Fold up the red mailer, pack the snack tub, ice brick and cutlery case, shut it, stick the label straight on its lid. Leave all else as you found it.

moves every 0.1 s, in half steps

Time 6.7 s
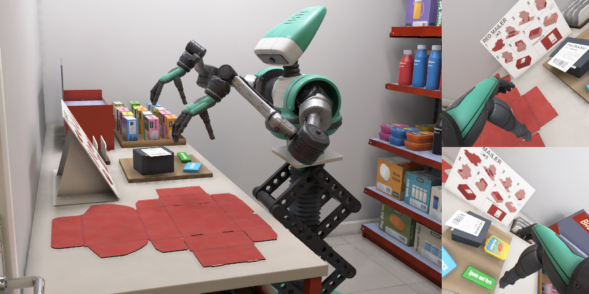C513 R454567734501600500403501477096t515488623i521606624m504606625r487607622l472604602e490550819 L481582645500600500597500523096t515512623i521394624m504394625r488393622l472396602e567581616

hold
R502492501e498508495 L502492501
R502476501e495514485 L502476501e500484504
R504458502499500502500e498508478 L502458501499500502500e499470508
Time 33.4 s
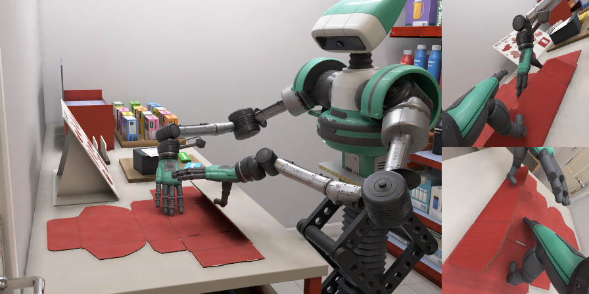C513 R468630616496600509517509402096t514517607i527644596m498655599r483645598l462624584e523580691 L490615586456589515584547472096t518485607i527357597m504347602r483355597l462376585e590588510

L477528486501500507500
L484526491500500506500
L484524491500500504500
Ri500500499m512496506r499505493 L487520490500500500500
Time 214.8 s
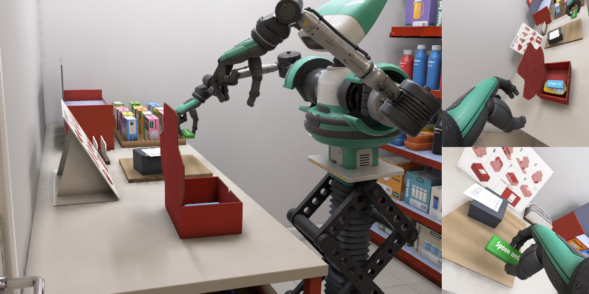C513 R469596735500600500404500472033t515514624i524562625m507562625r490543556l478542551e571532766 L511536526493600505586509450050t515486624i524421625m506420625r490460566l478461560e599540514

R520480377500448500500
R521494370500444500500
R522500368500444500500
R522500368500444500500
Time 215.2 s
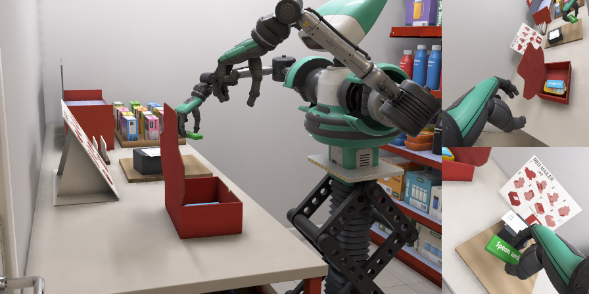C513 R473593709500600500422500437033t515514624i524562625m507562625r490543556l478542551e564537765 L510536526493600505586508450050t515486624i524421625m506420625r490460566l478461560e599540514

R522500366500444500500
R522498368500446500500
R522500368498446499500i499491498m499490496
R522500368498446499500e410556450
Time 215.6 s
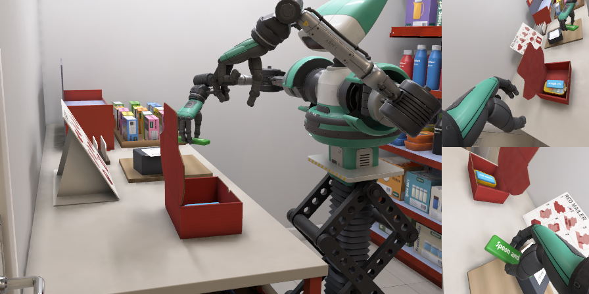C513 R477593681500600500453500412033t515514624i524562625m507562625r490543556l478542551e548549760 L510536526493600505586508450050t515486624i524421625m506420625r490460566l478461560e599540514

R522500368500444500500e408550439
R522498368500444500500e406546423
R523498369500446500500e411544412
R523500369500446500500e414536398
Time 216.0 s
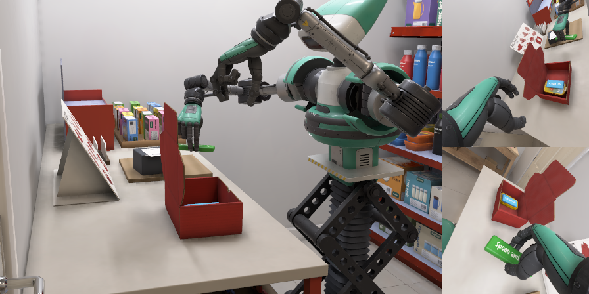C513 R482593653500600501491501400033t515514624i524562626m507562625r490543556l478542551e529559745 L510536526493600505586509450050t515486624i524421625m506420625r490460566l478461560e599540514

R522500366500446500500e421528388
R522500366498448499500
R516506372498466499500
R509512378
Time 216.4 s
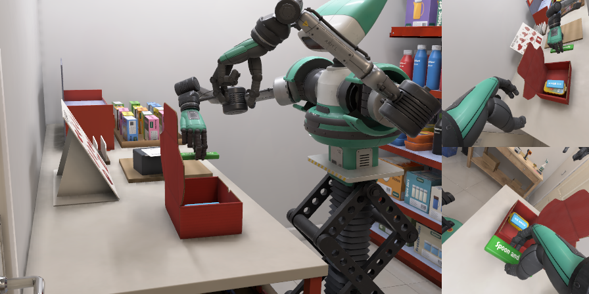C513 R486594626501600501525500403033t515514624i524562626m507562625r490543556l478542551e514564720 L510536526493600505586508450050t515486624i524421625m506420625r490460566l478461560e599540514

R506516381
R505520383
R503538398e490506414
R500560416e500514431
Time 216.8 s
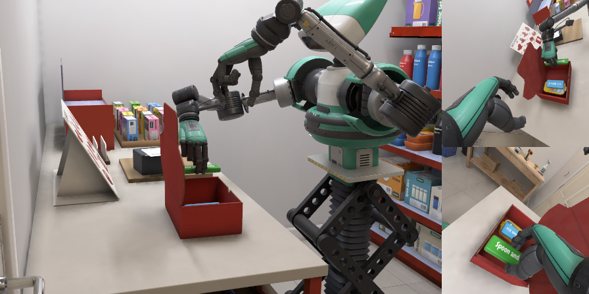C513 R487598605501600501526501404033t515514624i524562626m507562625r490543556l478542551e510565700 L510536526493600505586508450050t515486624i524421625m506420625r490460566l478461560e599540514

R496578451e508526460
R497588481t502521497e511536485
R496580500
R495564502
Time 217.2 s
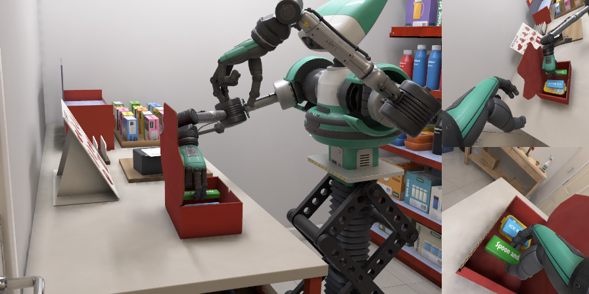C513 R486616596501600501526501403033t515514625i524562626m507562625r490543556l478542551e512571694 L510536526493600505586508450050t515486624i524421625m506420625r490460566l478461560e599540514

R497546501
R500534500
R500524500
R499516502
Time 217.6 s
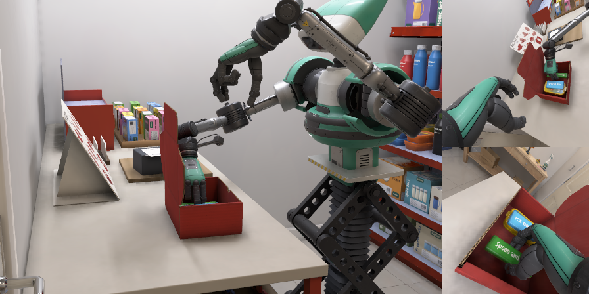C513 R486624596500600500525500403033t515514625i524562626m507562625r490543556l478542551e513574693 L510536526493600505586509450050t515486624i524421625m506420625r490460566l478461560e599540514

R499508502
hold
hold
R500500500t501510499i499496499m499495498
R500498500t500499500i500499500m500499500
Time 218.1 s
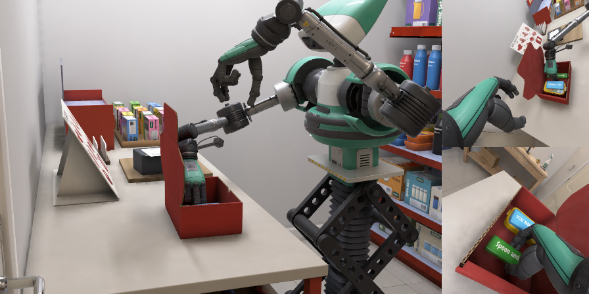C513 R486625596500600500525500403033t515514625i524562626m507562625r490543556l478542551e513575693 L511536526493600505586509450050t515486624i524421625m506420625r490460566l478461560e599540514

Ri500501500m500501500
R500494500t500499500i500502500m500502500
R502470501t500499500i500503500m500503500
R502440501t500498500i500503500m500503500
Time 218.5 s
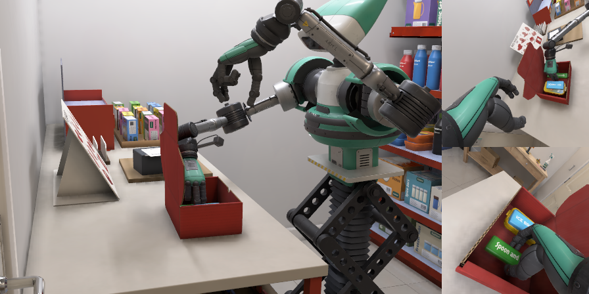C513 R486622596500600500525500403038t515511625i524564626m507564626r490543556l478542551e513574694 L510536526493600505586509450050t515486624i524421625m506420625r490460566l478461560e599540514

R502408501i500508500m500509500r500499502l500499503
R504390506t500502500i500509500m500509500r500498506e484452508
R504390528t500505500l501498506e485452526
R503408555t500506500e490462550
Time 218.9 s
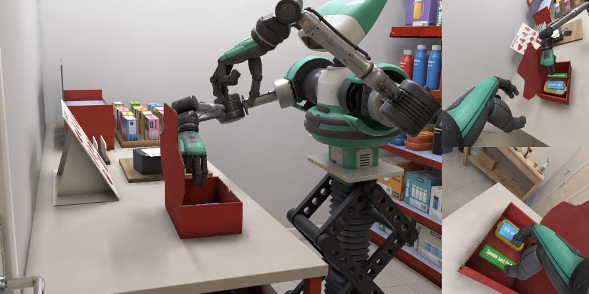C513 R486604597500600500525500403047t515511625i524573626m507573626r490541560l478541554e510566696 L510536526493600505586509450050t515486624i524421625m506420625r490460566l478461560e599540514

R500444591t500506500r500500502l500500503
R497474618t500505500r500500502l500500502
R496494630r500500502
R496498621r500500502
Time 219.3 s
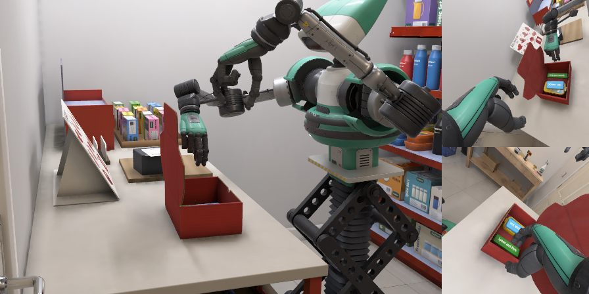C513 R486594620500600500525500403041t515519625i524574626m507574626r490541564l478540558e513564716 L510536526493600505586509450050t515486624i524421625m506420625r490460566l478461560e599540514

R499500577r500500502l500500501
hold
hold
hold
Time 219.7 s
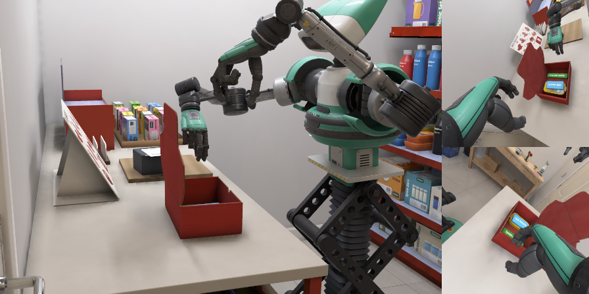C513 R486594629500600500525500403040t515519625i524574626m507574626r490541566l478539559e516564723 L511536526493600505586509450050t515486624i524421625m506420625r490460566l478461560e599540514

hold
hold
R500500504
R500500504
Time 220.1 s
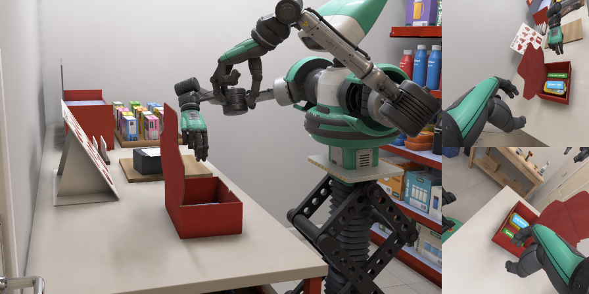C513 R486594629500600500525500403040t515519625i524574626m507574626r490541566l478539559e516564723 L510536526493600505586509450050t515486624i524421625m506420625r490460566l478461560e599540514

hold
hold
hold
B499506500
B496516500
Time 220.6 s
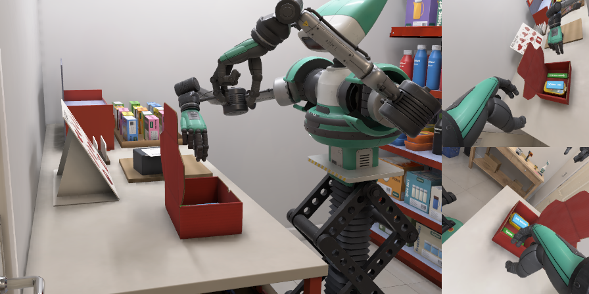C513 R486594630501600500525500403040t515519625i524574626m507574626r490541566l478539559e516564723 L510536526493600505586508450050t515486624i524421625m506420625r490460566l478461560e599540514

B493528500
B491536501
B491542501
B490543501
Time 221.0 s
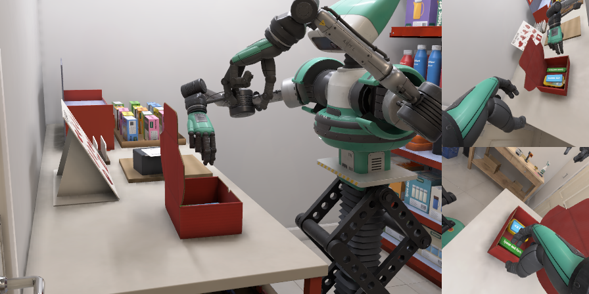C513 R493594616500600500526500403040t515519625i524574626m507574626r490541566l478539559e522564710 L518536513493600505586509450050t515486624i524421625m506420625r490460566l478461560e606540501

B491539500
B492532500
B495522500
B498511500
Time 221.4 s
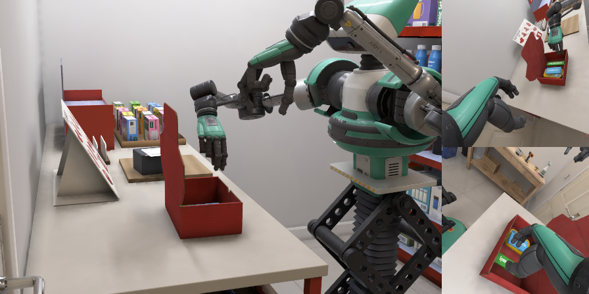C513 R500594603500600501526500403040t515519625i524574626m507574626r490541566l478539559e529564697 L525536500493600505586509450050t515486624i524421625m506420625r490460566l478461560e613540488

hold
hold
hold
hold
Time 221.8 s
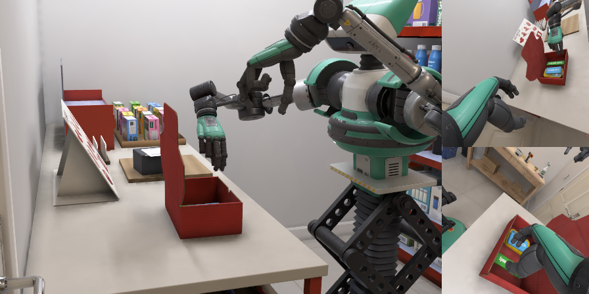C513 R499594604501600500526500403040t515519625i524574626m507574626r490541566l478539559e529564697 L524536501493600505586508450050t515486624i524421625m506420625r490460566l478461560e613540488

hold
hold
hold
hold
